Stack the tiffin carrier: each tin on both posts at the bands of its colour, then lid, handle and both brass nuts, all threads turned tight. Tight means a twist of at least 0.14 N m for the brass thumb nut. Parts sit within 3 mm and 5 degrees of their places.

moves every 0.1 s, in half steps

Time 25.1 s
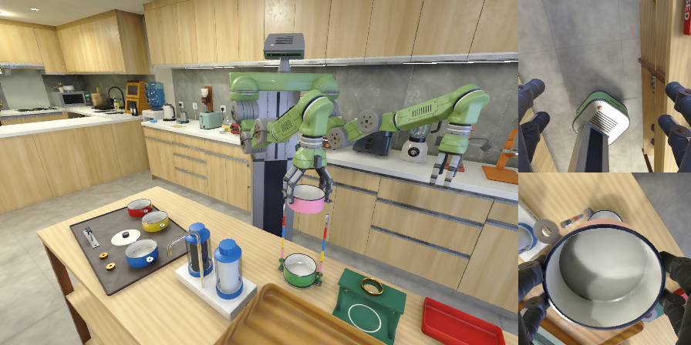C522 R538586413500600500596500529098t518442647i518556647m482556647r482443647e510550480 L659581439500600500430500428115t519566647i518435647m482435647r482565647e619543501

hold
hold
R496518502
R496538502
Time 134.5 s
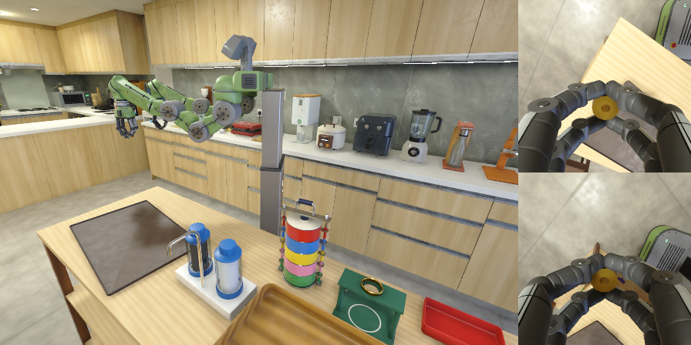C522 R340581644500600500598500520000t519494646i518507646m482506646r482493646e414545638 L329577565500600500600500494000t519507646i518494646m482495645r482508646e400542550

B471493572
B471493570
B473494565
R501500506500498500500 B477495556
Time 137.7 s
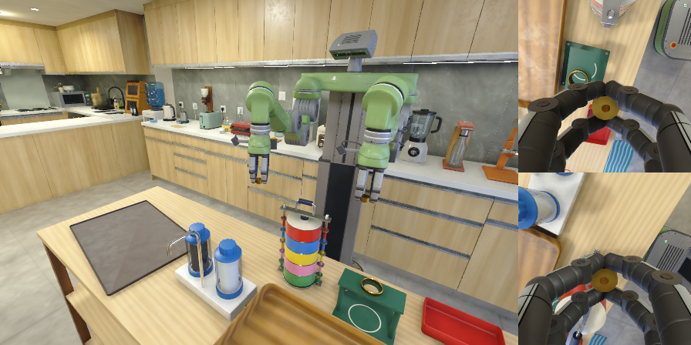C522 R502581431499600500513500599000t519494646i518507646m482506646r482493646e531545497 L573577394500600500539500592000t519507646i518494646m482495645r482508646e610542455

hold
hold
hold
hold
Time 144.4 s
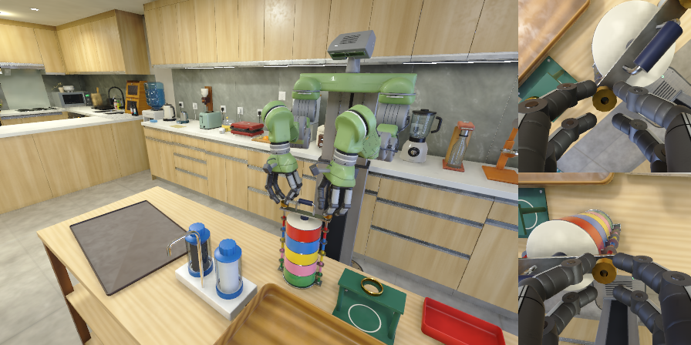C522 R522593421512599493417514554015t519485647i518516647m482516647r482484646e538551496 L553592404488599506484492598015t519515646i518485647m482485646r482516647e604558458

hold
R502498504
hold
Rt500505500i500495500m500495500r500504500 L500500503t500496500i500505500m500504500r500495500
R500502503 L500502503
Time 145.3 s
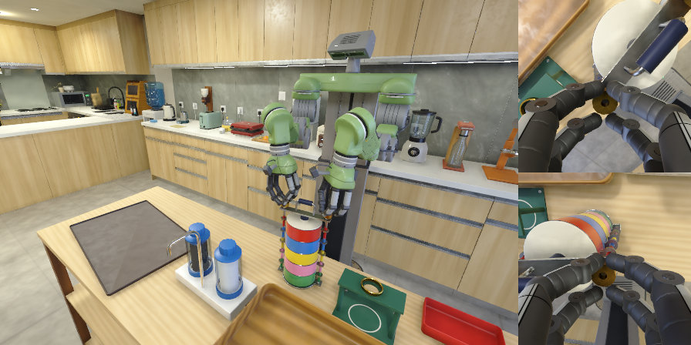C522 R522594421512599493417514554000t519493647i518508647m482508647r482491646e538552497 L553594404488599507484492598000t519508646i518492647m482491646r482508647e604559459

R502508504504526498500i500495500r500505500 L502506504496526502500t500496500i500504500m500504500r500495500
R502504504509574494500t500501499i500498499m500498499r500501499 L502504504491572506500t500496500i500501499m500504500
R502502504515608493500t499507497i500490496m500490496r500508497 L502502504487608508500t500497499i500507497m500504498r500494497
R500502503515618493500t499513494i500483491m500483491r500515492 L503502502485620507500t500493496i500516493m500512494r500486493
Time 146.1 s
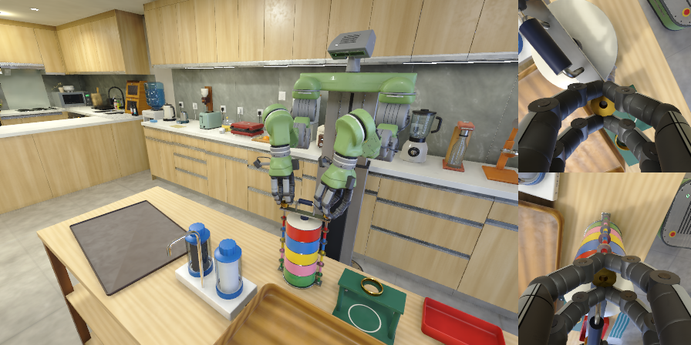C522 R523595421512599493544501590000t519495646i518505646m482505646r482494646e538557495 L553595404488599507595510528000t519504645i518493647m482494646r482504646e605556460

R498502503515620493500e498500496 L502500501485620507500e495500497
R498502503516620492500m500480489r500518491e498500496 L503500502485618507500e496498495
R499502504516620492500e496500495 L502502504484620508500e496500495
R499502504516620492500e498500496 L500502503484620508500e498502496
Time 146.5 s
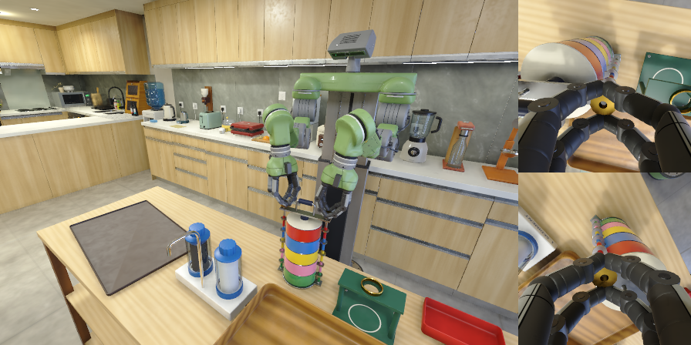C522 R523595421512599493597490524000t519495646i518505646m482505647r482495645e538557495 L553595404488599507582514444000t519504645i518493647m482496645r482503646e605555459

R499502504516620492500e498498496 L502502504484620508500e498504496
R499502504516620492500e498498496 L502500504485620507500e501504498
R499502504516620492500e497504493 L502502504485618507500m500517491
R499504504516620492500e496502495 L502502504485618507500e500494500
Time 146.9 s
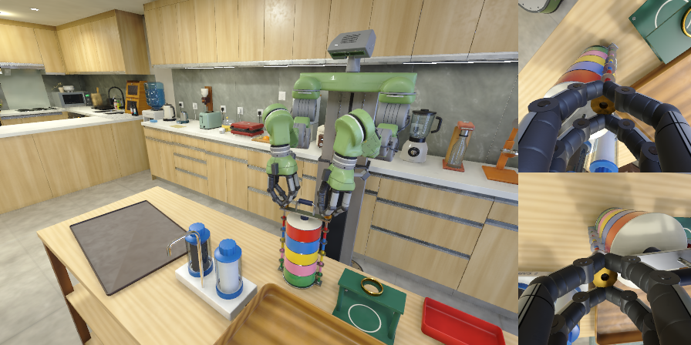C522 R523595421512599493578486439000t519495646i518505646m482505647r482495645e538557495 L553595404488599507508508401000t519504645i518493647m482496645r482504646e605555460

R499504504516620492500e498498496 L502500504484620508500e498502499
R499502504516620492500e497498498 L503500502484620508500e500508497
R499502504516620492500e498500496 L503502502485620507500i500522489e498508496
R499502504516620492500e498502496 L503502502485620507500e496504495
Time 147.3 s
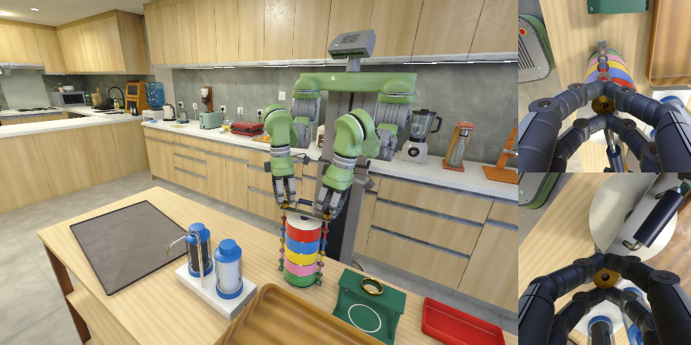C522 R523595421512599493503493400000t519495646i518505646m482505647r482495645e538557495 L553595404488599506428496431000t519504646i518494647m482496645r482506647e605555460

R499502504516620492500e498502496 L503502502485620507500e498502496
R499502504516620492500e497502498 L503502502484620508500e498502496
R499502504515620493500 L503502502484618508500
R499502504515620493500e499516494 L503504502485618507500e501492498
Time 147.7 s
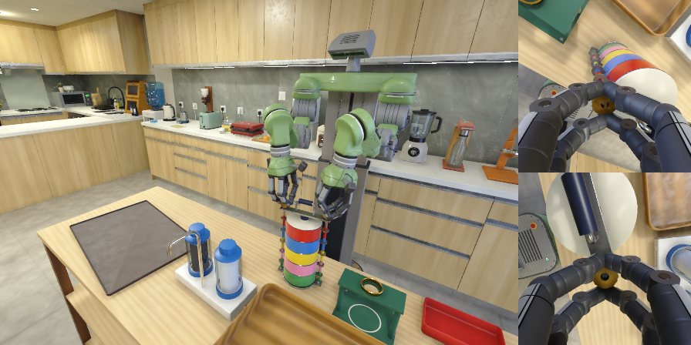C522 R523595421512599493425505434000t519495646i518505646m482505646r482495646e538558494 L553595404488599506402487511000t519504646i518494647m482497645r482506647e605555460

R499498504512594494500 L503498502488592506500e500496497
R499488504507548497500 L503488502495548504500
R499484504499488502500 L503486502501488498500
R501488506492428504500t499512494i500483491m500483491r500515492 L502488504508428496500t500490495i500519490m500514493r500481490
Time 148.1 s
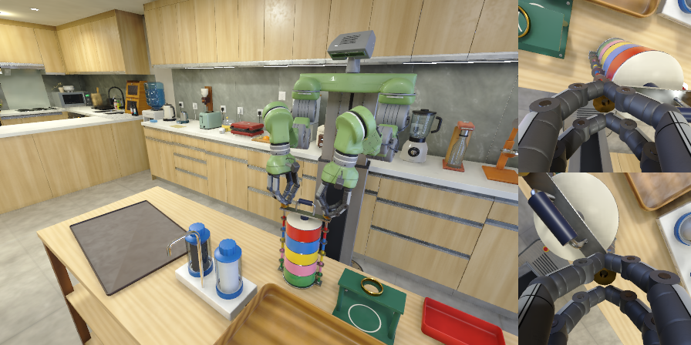C522 R522593421512599494414507449000t519495646i518505646m482505646r482495646e537558494 L553593404488599507405487529000t518504646i518494647m482496645r482506647e605553460

R502494504487392505500t499514493i500481490m500481490r500517491 L501496506513392492500t500489494i500521489m500516492r500479489
R502498504485382507500i500480489m500480489r500518490 L502498504514382490500t500488494i500522488m500517491r500478488e493512490
R500498503484382508500e500486500 L500498503513380492500e496502495
R500500503484380508500r500518491e500500497 L500498503515380493500e500498497
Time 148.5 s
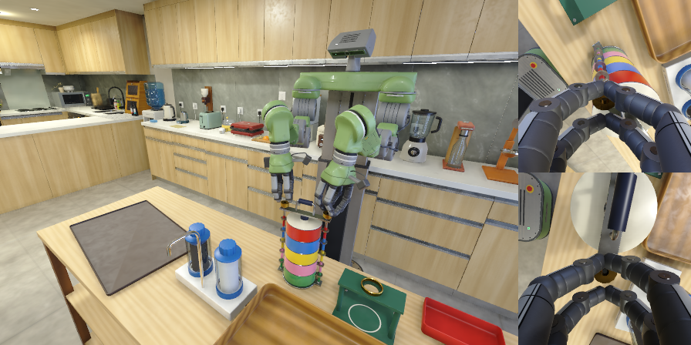C522 R522593421512599493482496402000t518495646i518505646m482505646r482495646e538554495 L553593404488599506416493446000t518504646i518494647m482496645r482506647e605555459

R502502504485380507500 L502500504515380493500
R502498504485380507500t500511495i500485492m500484492r500514493e500490497 L502498501516380492500t500491495i500517491m500513493r500482491
R500496503484380508500t500504498i500495497m500495497r500503498 L502498501516380492500t500498499i500507497m500502499r500493497
R500498503484382508500t500503499i500496499m500496498r500502499 L503498502513382492500t500500499i500505497m500501499r500495497
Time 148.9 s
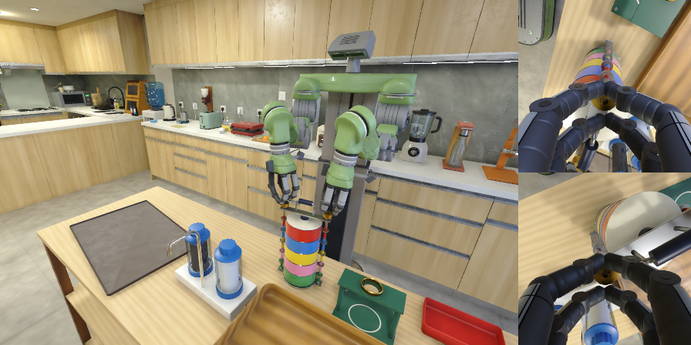C522 R522593421512599493565487425000t518495647i518506646m482506646r482494646e538553496 L553593404488599507489505401000t519506646i518494647m482494646r482506647e604558458

R503496502484382508500t500502498i500496498 L502498504513382492500i500505498m500501499
R502498504486380510500i500496498m500496498r500503498 L501500506516382492500
R502498504486380510500e497516490 L502496504516382492500e503472502
R502500504485382507500e495530487 L503498502515382493500e507468505
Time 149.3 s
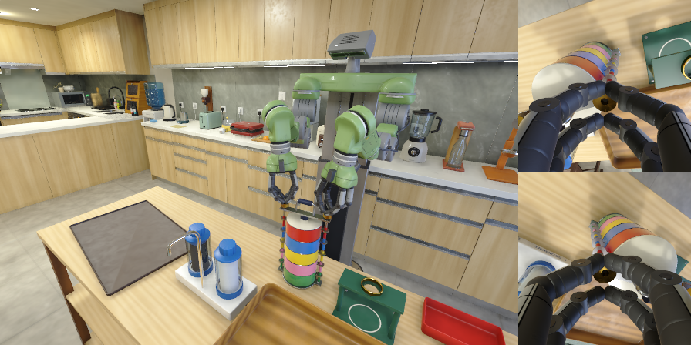C522 R522593421512599494599488503000t518494646i518506646m482506646r482493646e538550496 L553592404488599507569513429000t518507646i518494647m482493646r482506646e604558458

R502502504485382507500r500503499e494520491 L502498501515380493500e502482501
R500498503484380508500e497504493 L502500504516380492500t500498499e500496497
R500500503484380508500e496502495 L502498504514380490500r500496498e497500498
R500500503484380508500e498500496 L502498504513380492500i500504498e498502496
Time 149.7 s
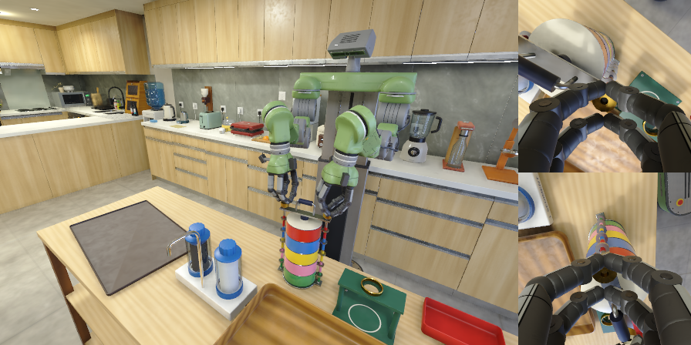C522 R522593421512599493561498580000t518494646i518506646m482506646r482493646e538553496 L553593404488599507599511509000t519507646i518494647m482493646r482506646e604556459

R502498504484380508500e500496497 L502498504515380493500
R502498504484380508500e498498496 L502498504515380493500e499500494
R502498504484382508500e496504495 L502498501516380492500e498492496
R500498503484382508500e495504494 L502498501513380492500e497494498
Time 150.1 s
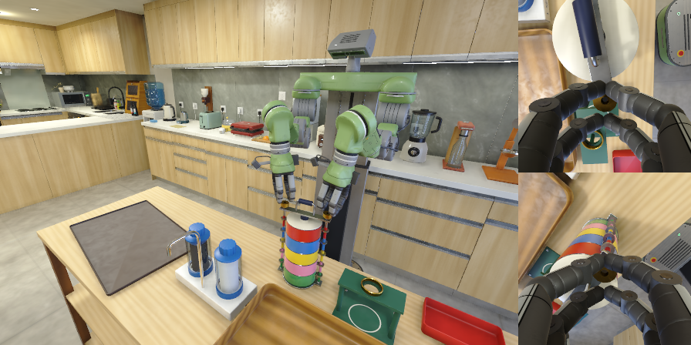C522 R522593421512599493478510597000t518494646i518506646m482506646r482493646e538553496 L553593404488599507556501583000t519507646i518494647m482493646r482506646e604556459

R502500504486380510500i500497499 L502500504513380492500
R500496503484380508500e498494496 L502498504515382493500e496510495
R502498504488406506500t500502499 L502498504512406494500
R500500503495454504500 L503498502507452497500
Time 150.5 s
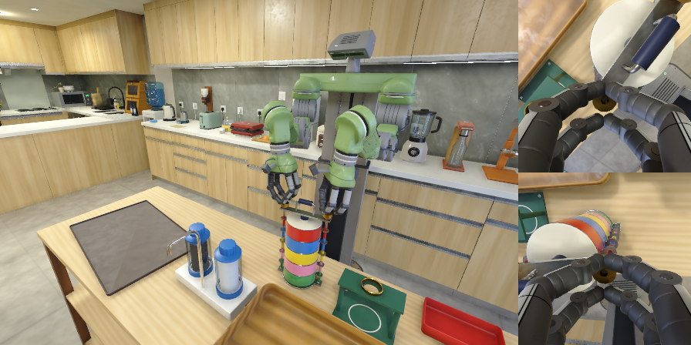C522 R522593421512599493418514555000t518493646i518506646m482506646r482493646e538553496 L553593404488599507485492599000t519507646i518494647m482493646r482506646e604558458

Re498504496 Lt500498499
hold
R502498504500500500500
Rt500503499
hold
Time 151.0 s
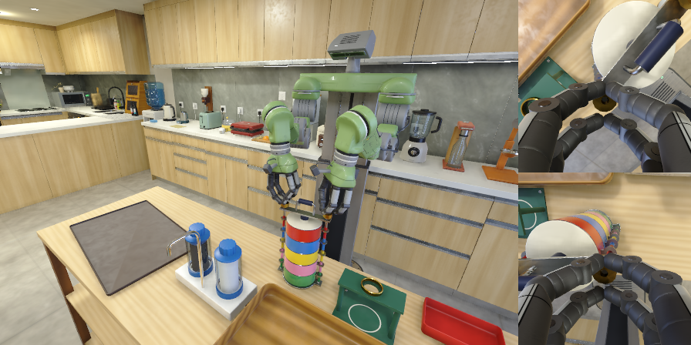C522 R522593421512599494417514554000t518493646i518506646m482506646r482493646e538552496 L553593404487599507484491598000t518507646i518494647m482493646r482506646e604558458

R502502504 L502504504
R502512504 L502514504498500499500m500502499r500496498
R500516503502526497500 L502516504494526501500
R500510503509574494500 L500508503489574505500
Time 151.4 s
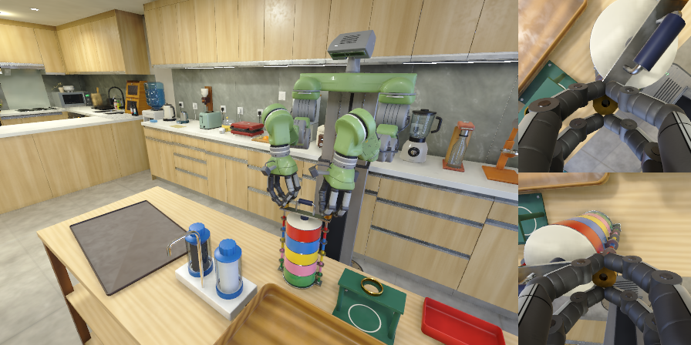C522 R522595421513599493425514565000t518493646i518506646m482506646r482493646e538554496 L553595404487599506497494600000t519507645i518494647m482493646r482506646e604560459

R501504506513606492500t500508497i500490495m500489495r500510496 L500504503488608506500t500493497i500511495m500510496r500489495
R502502504515618493500t500513494i500482491m500482491r500517492e499518492 L502504504485620507500t500488494i500519490m500517491r500482490
R500504503516622492500t500514493i500481490m500481490r500518491e499506494 L502502504485622507500t500488494i500520489m500518491r500480490e503492502
R500502503516622492500t500514493m500481490r500518491 L502502504485620507500t500488495i500521489
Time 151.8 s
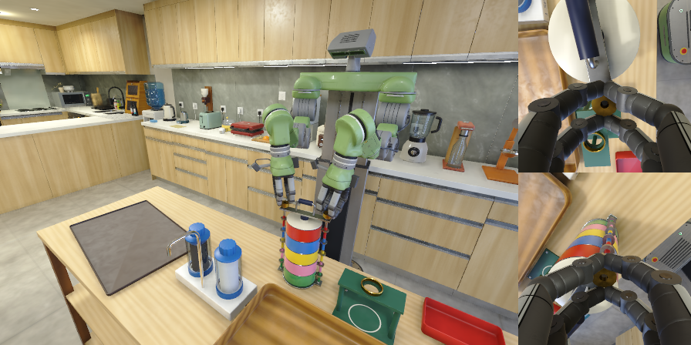C522 R523595421512599493501507600000t519495646i518505646m482505646r482494645e538557495 L553595404487599506574505567000t519505645i518494646m482494645r482505646e605557460

R499504504516620492500 L503502502485620507500
R500504503515620493500 L502502501485620507500m500518491
R498502503517622493500i500481490e499514492 L502502501485620507500e500494497
R498504503516622492500t499514494m500480490 L503502502485622507500t500490495i500520490m500519491r500480490
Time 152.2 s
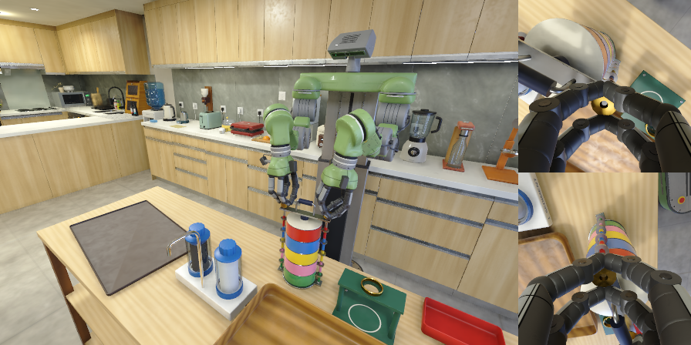C522 R523595421512599493578495563000t519495646i518505646m482505646r482495645e537561494 L553595404487599507598514485000t519503645i518495646m482497644r482503646e605554460

R498504503516620492500 L503502502485620507500
R499504504516620492500r500517492 L502502504485620507500
R499504504517620493500t500514493i500480490 L502504504484620508500
R499504504517620493500 L502504504484620508500m500515493r500480489
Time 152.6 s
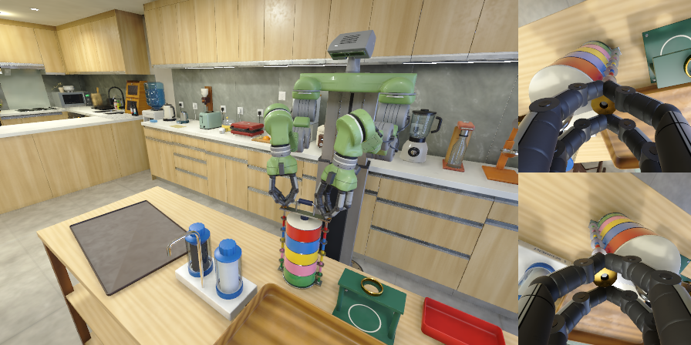C522 R523594421512599493597487480000t519495646i518506646m482506646r482496645e537563493 L553595404487599506549512414000t519504645i518494647m482498644r482505647e606550461

R499506504516620492500e501474506 L502504504485620507500e494530488
R499506504516620492500e500476507 L502502504485620507500e490540486
R499506504516622492500e497492500 L502504504485620507500e496520492
R501502506516622492500e500502497 L503504502485620507500e496504495
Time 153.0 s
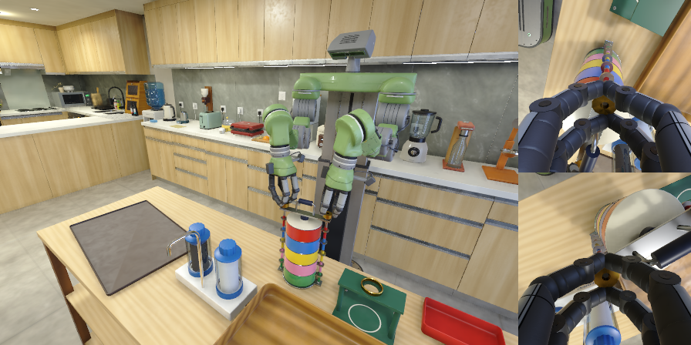C522 R522595421512599494545489411000t519495646i518506646m482504646r482496645e537560494 L553595404488599507465502406000t519504645i518494647m482498644r482507648e605554460

R500502503516622492500e498502499 L502504501485620507500e498502496
R500504503516620492500e498502496 L503504502484620508500e498502496
R500502503516620492500e498502496 L503504502484620508500e498502499
R500502503515622493500r500517491e499502494 L503504502485620507500e498502496
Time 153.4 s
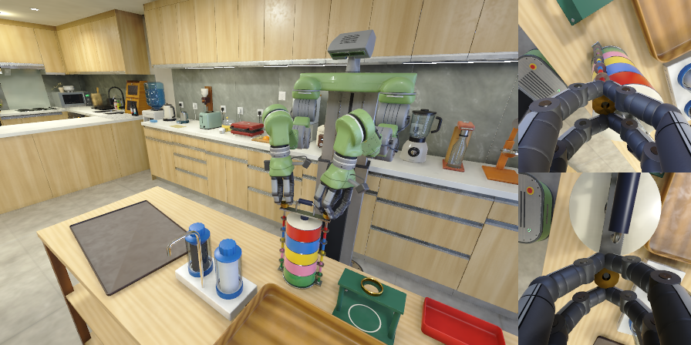C522 R523595421513599494460500409000t519495646i518506646m482505647r482495645e537560494 L553595404488599506406490468000t519504645i518494647m482498644r482508648e605554460

R499502502515622493500e500496500 L502504501485620507500t499488494e496504495
R498502503515620493500 L502504501485620507500e500502497
R498498503512594494500e496508495 L503500502488594506500e500502497
R498490503507548497500 L502490504493548503500
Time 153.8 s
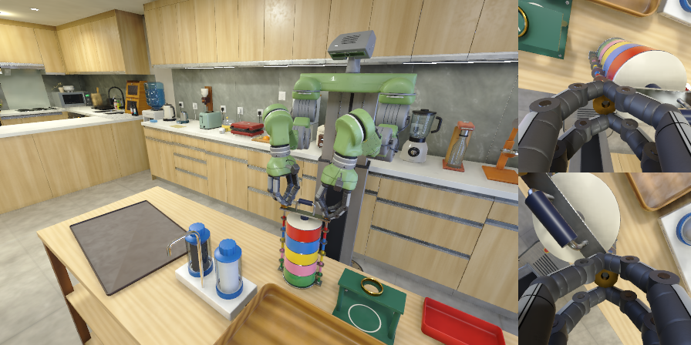C522 R523595421513599493409509460000t519496646i518504645m482505647r482495645e537560494 L553595404488599507409486540000t519504645i518494647m482498644r482508648e605554460

R499486504499488502500 L500486503501488498500
R502488504489428505500t500511495i500484493m500482491r500515493 L502488504508430496500t500490495i500519490m500512494r500479489
R504494505485392507500t500513494i500482491m500481490r500517492 L504494505512392494500t500489495i500521489m500514493r500478488
R502496504485382507500t500514493i500481490m500480489r500517491e500470503 L502498504515380493500t500488494i500522488m500515492r500477487
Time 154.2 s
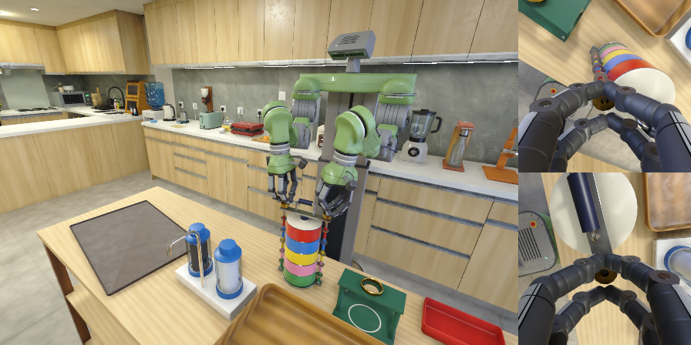C522 R522593421513599493443502418000t519495647i518505646m482505647r482495646e537557495 L553593404488599506402489487000t519504646i518494647m482498644r482507648e605555459

R502498504487382508500e498480499 L502498501516382492500e496502492
R500498503484382508500 L502500501516382492500
R500502503484380508500i500480489m500479488r500518490 L502500504516382492500
R500500503484380508500t499512494i500484492m500483491r500514493e500490497 L502500504515380493500t500491495i500517491m500511494r500481490
